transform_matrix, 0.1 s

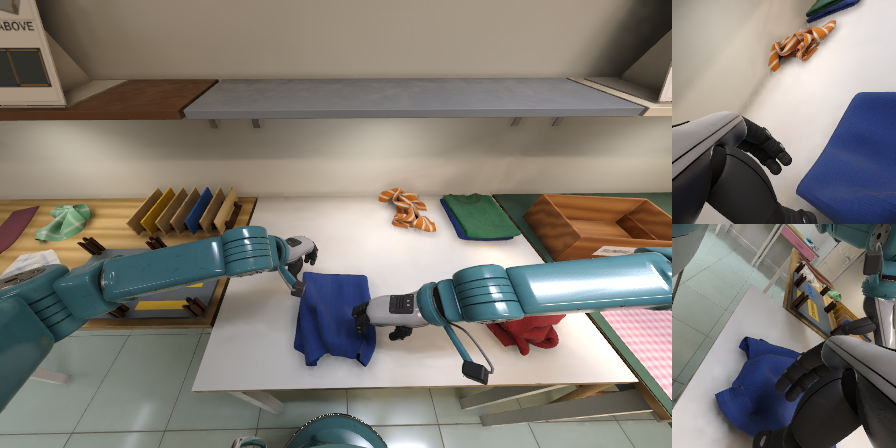R 316 -89 866, 2 6 -100, 28 96 7, 44, tips 15 17 125, 21 76 125, 4 76 125. L 458 72 868, 0 0 -100, -90 43 0, 52, tips 15 -13 124, 21 -80 125, 4 -80 125. Base. Head -1 46. Camera 158 -1 1339, 70 -1 -72, -2 -100 0
right matrix: -0.960 0.280 0.016 0.316 0.281 0.958 0.065 -0.089 0.003 0.067 -0.998 0.866; gripper: 0.044; thumb: 0.015 0.017 0.125; index: 0.021 0.076 0.125; middle: 0.004 0.076 0.125
left matrix: -0.426 -0.904 0.002 0.458 -0.905 0.426 0.000 0.072 -0.001 -0.001 -1.000 0.868; gripper: 0.052; thumb: 0.015 -0.013 0.124; index: 0.021 -0.080 0.125; middle: 0.004 -0.080 0.125
base: 0.000 0.000 0.000
head: -0.017 0.800

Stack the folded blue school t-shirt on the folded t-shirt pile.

right matrix: -0.960 0.281 0.017 0.316 0.281 0.957 0.065 -0.089 0.002 0.067 -0.998 0.866; thumb: 0.015 0.016 0.125; index: 0.021 0.078 0.125; middle: 0.004 0.078 0.125
left matrix: -0.426 -0.905 0.001 0.458 -0.905 0.426 0.000 0.072 -0.001 -0.001 -1.000 0.868
